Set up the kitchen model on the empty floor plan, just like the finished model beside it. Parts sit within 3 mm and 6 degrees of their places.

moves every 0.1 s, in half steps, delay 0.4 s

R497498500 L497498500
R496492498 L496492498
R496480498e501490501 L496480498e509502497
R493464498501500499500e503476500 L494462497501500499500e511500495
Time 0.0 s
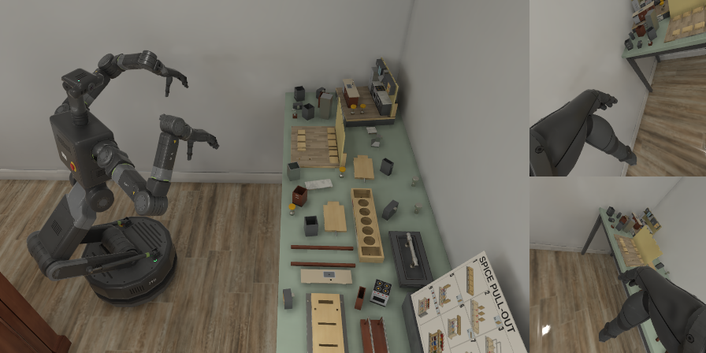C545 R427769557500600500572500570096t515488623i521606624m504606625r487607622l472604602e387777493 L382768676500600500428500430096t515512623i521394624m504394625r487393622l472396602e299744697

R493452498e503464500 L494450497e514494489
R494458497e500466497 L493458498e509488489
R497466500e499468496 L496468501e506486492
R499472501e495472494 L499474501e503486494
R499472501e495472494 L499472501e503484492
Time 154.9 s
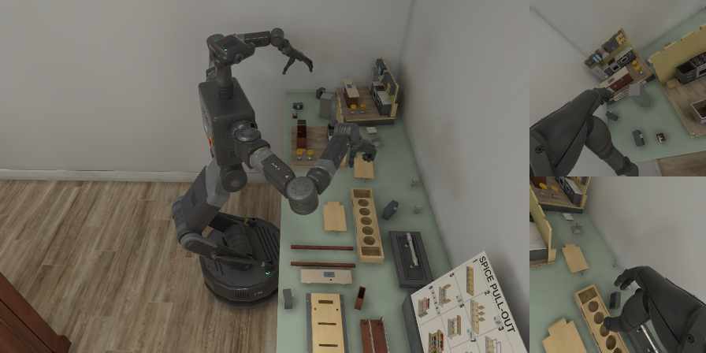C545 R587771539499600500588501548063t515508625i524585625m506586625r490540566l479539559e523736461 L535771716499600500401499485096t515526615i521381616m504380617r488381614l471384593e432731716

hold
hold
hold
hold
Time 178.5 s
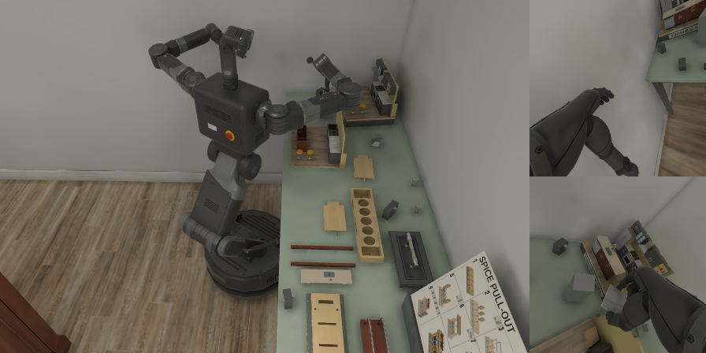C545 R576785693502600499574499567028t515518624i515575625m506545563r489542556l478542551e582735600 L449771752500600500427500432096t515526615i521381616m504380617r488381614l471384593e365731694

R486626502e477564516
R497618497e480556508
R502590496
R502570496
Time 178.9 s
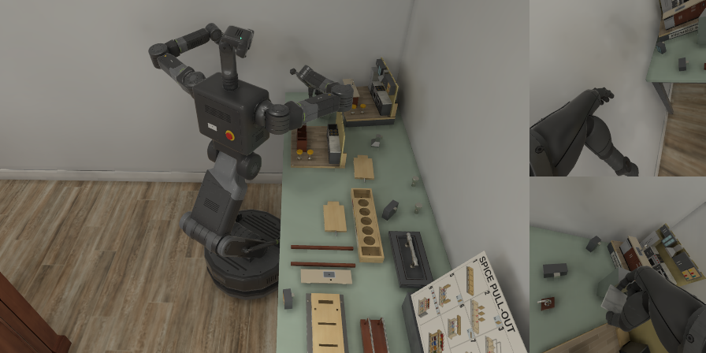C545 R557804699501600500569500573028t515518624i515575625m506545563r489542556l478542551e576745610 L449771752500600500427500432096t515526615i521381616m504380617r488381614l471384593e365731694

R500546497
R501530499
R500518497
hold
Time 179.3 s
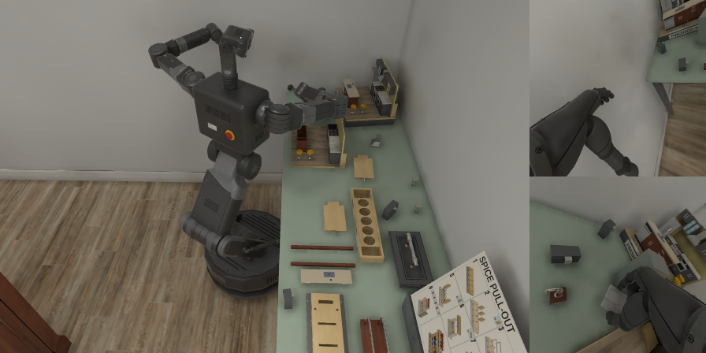C545 R555827700501600499569500572028t515518624i515575625m506545563r489542556l478542551e572757612 L449770752500600500427500432096t515526615i521381616m504380617r488381614l471384593e365731694

R500500497500498500500
hold
Rt500508499i501493499r500501500
Rt499503500i500497500
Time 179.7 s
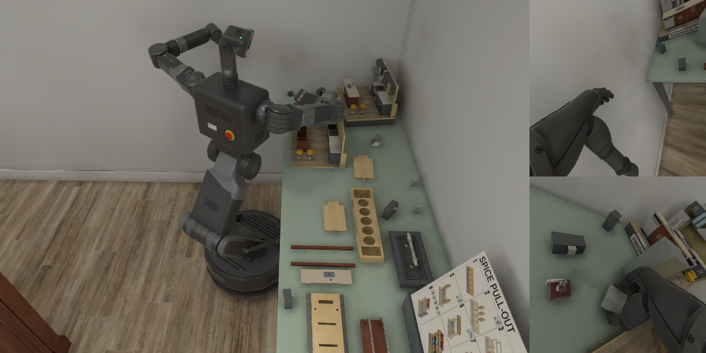C545 R555835700501600500569500572028t515518624i515575625m506545563r489542556l478542551e570761613 L449771752500600500427500432096t515526615i521381616m504380617r488381614l471384593e365731694

Rt499499501i499501501
Rt500497501i499503501m500500502r500500501l501499501
R501496499m500499503r500499502l501499502
Ri500502500m500499504r500499503l501499503
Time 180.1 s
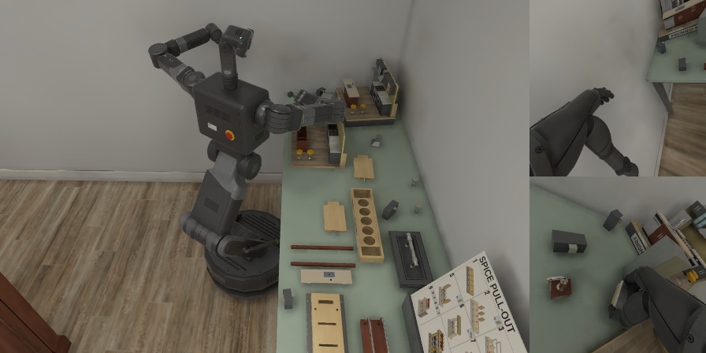C545 R555835700501600499568500573010t516530622i517563623m506545563r489543556l478542551e570761613 L449771752500600500427500432096t515526615i521381616m504380617r488381614l471384593e365731694

Rt500501500i500499500m500499504r500499503
Rt500501500i500499500r500499503l500499503
Rm500500503r500499503
Rt500500501i500500501
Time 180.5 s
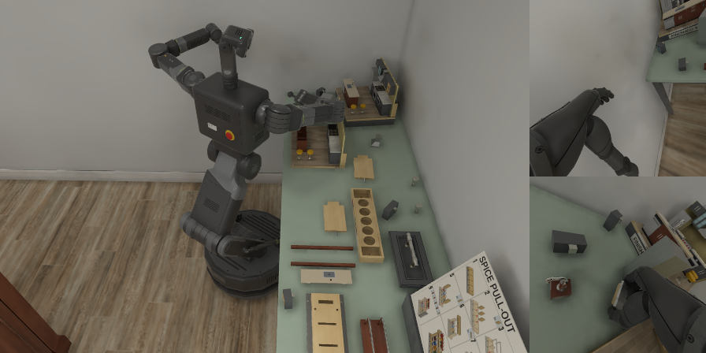C545 R555835700501600500568500573015t515526623i516567624m506545564r490543557l478541551e570761613 L449771752500600500427500432096t515526615i521381616m504380617r488381614l471384593e365731694

Rt499500500i499500500m500500499r500500499l500500499
R499496499t500499500i500500499
Ri500501499
Rt500498500i500503500l500501499
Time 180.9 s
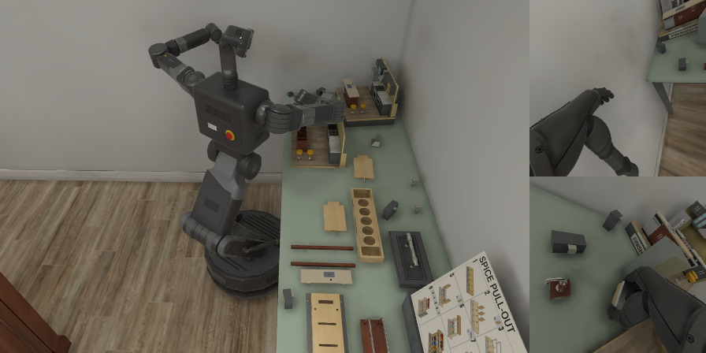C545 R556835700501600500568500573015t516526624i516568625m506544568r490541561l478540555e570761613 L449771752500600500427500432096t515526615i521381616m504380617r488381614l471384593e365731694

R500494497t500497500i500503501
R500488497t500493500i500506501m500500501l501500501
R500472497t500488500i500511500m500500504r500500502
R501452499t500498500i500502500m500500504r500499503
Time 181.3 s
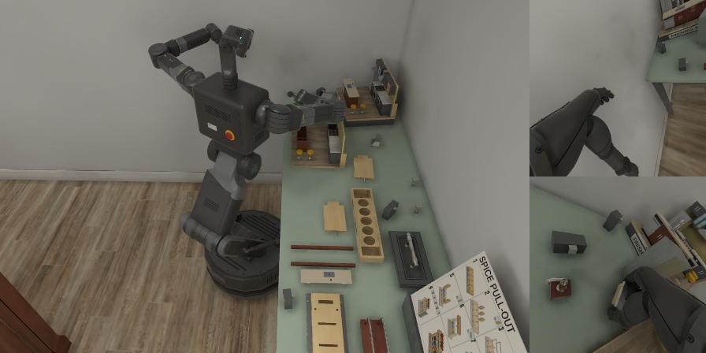C545 R555834700501600500568500573016t515525624i515568624m506544568r490541560l478540555e570761613 L449771752500600500427500432096t515526615i521381616m504380617r488381614l471384593e365731694

R501424499t500496500i500504500m500500504r500499503l500500502e516456499
R502402496t500493500i500507500r500499503l500500503e518444499
R500388497m500500502r500500502l500500502e517438498
R500384497499500499500r500500502l500500502e511440500
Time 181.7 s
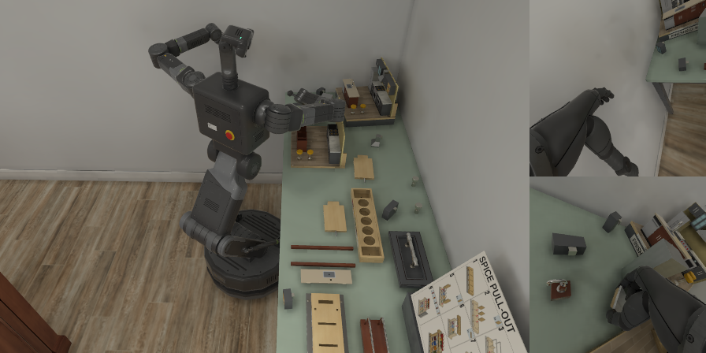C545 R555832700501600500568500573027t515517624i515576625m506543569r490541561l478540555e571760613 L449771752500600500427500432096t515526615i521381616m504380617r488381614l471384593e365731694

R499398499489500488500e494440520
R494422500478500477500e472444546
R491454505466500464500l501499501
R491488505459500456500
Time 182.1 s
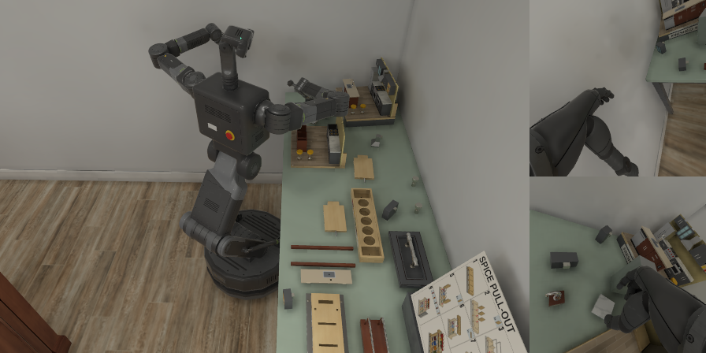C545 R555815700501600500568499573038t515510624i515584625m506543573r490540565l478540558e574751612 L449771752500600500427500432096t515526615i521381616m504380617r488381614l471384593e365731694

R491524505462498459500
R493556501468498467500
R497584497481500480500
R502598496e466552519
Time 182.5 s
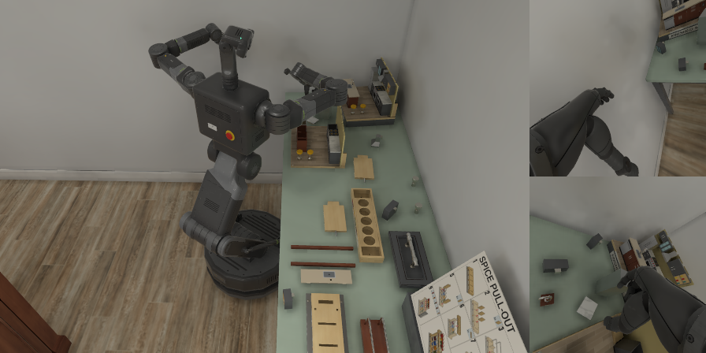C545 R555799700515598487568499573041t515508624i515585625m506543574r490540566l478540559e570740619 L449771752500600500427500432096t515526615i521381616m504380617r488381614l471384593e365731694

R502594496e477550508
R500576497e480542508
R499556499
R501538499
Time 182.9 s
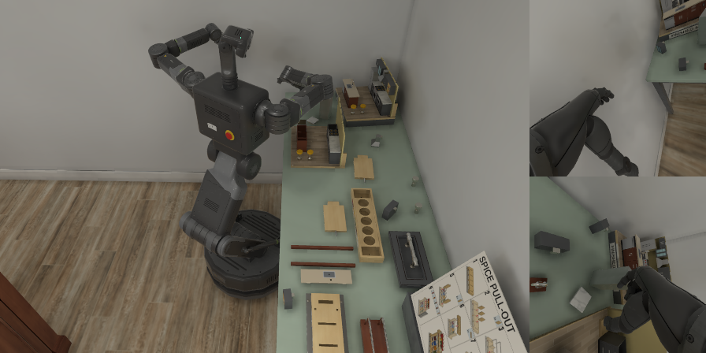C545 R555808700537587466568500574041t515508624i515585625m506543574r490540566l479539559e557743630 L449771752500600500427500432096t515526615i521381616m504380617r488381614l471384593e365731694

R501518499
R500508497
hold
hold
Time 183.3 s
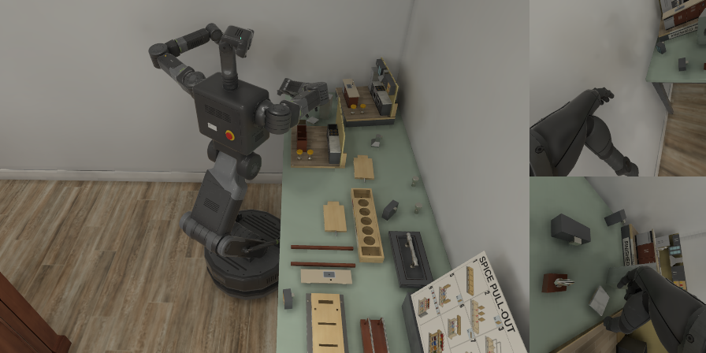C545 R555824700537586466568500573041t515508624i515585625m506543574r490540566l479539559e553752632 L449771752500600500427500432096t515526615i521381616m504380617r488381614l471384593e365731694

R500498497
hold
hold
R506512492
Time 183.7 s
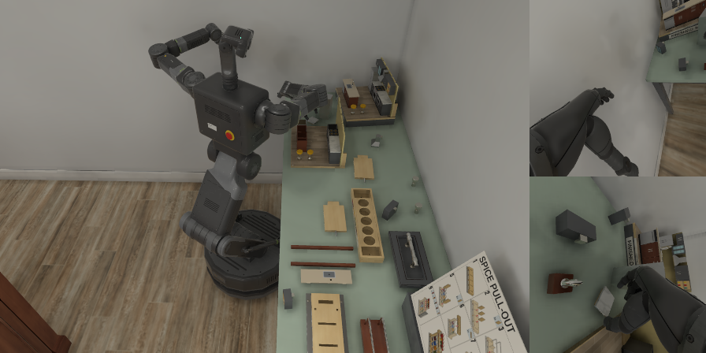C545 R555827700537587466568500573041t515508624i515585625m506543574r490540566l479539559e553754632 L449770752500600500427500432096t515526615i521381616m504380617r488381614l471384593e365731694

R510526488t500503500i500497500
R509534489t500509500i500491500
R503530494t500502500i500498500
R500518497t500506500i500494500m500500499r500500499l500500499
R501506499t500500501i500498500m500500501r500500501l500500501
Rt500503500i500495500m500500501l500500501
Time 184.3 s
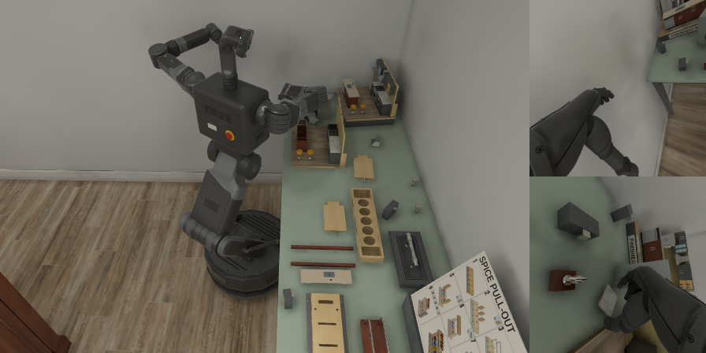C545 R556831699537586466568500573039t515510624i515583625m506543574r490540566l479539559e553755631 L449771752500600500427500432096t515526615i521381616m504380617r488381614l471384593e365731694

Rt500504500i500496500
hold
Rt500505499i500495499m500500499r500500499l500500499
Rt501512498i501488498m500500497r500500497l501500497
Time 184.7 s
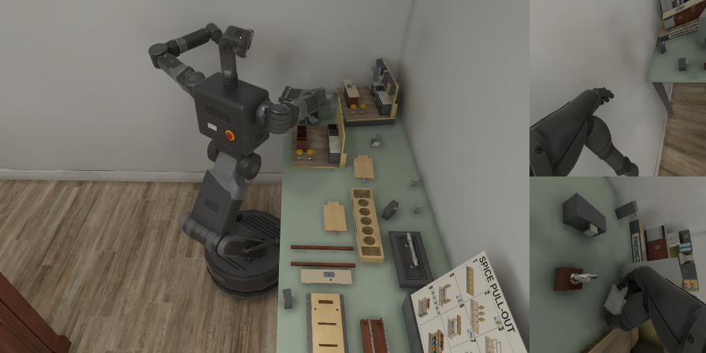C545 R556834699537586466568500573031t515514625i515577625m506543574r490540566l479539560e552758631 L449771752500600500427500432096t515526615i521381616m504380617r488381614l471384593e365731694

Rt501517497i502483497
Rm500500497r500500497l501500497
R500482497t501518497i502482497m500500497r500500497l501500497
R500456497m500500497r500500497
R500420497m500500497r500500497l500500498e520450498
R501388499i502483496m500500497r500500497l500500498e526430495
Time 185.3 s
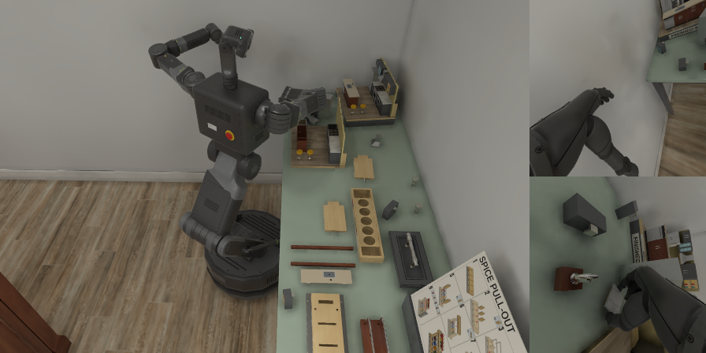C545 R556834699537587466568500573028t515517624i515575625m506543572r490540564l479539558e552758631 L449771752500600500427500432096t515526615i521381616m504380617r488381614l471384593e365731694

R505370485500496500500e539418486
R514374462499484501500m500500497r500501497l500501498e560418462
R527406430499468501500
R541450398500450500500
